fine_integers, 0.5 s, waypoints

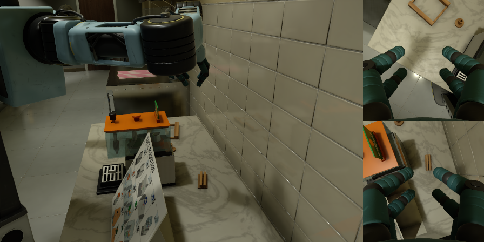R 452 -305 1209, 36 21 -91, 53 -85 1, 26, tips 19 -21 131, 19 21 131, -19 21 131, -19 -21 131. L 473 268 1211, 46 -9 -88, -18 -98 0, 50, tips 18 33 131, 19 -33 131, -19 -33 131, -19 33 131. Base. Camera -260 -845 1423, 71 59 -38, 63 -77 -1
45224,-30490,120886,-28554,-8214,-6236,2610,1867,-2107,13080,1857,2123,13104,-1857,2130,13140,-1857,-2096,13118,47280,26811,121067,29924,-2676,7462,5033,1837,3313,13137,1857,-3340,13124,-1857,-3345,13141,-1857,3334,13143,0,0,0

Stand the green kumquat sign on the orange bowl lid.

done
